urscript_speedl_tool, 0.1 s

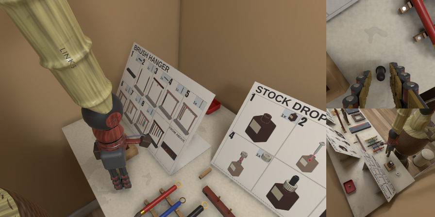R -131 554 295, -1 100 0, 15 0 -99, 32. Base. Camera 598, -1 68 73, 100 2 0

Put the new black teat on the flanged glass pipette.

speedl(in_tool([-0.002, 0.001, 0.044, 0.00, 0.00, 0.00]), a=5)
rq_move(204)
set_base([0.000, 0.000, 0.00])
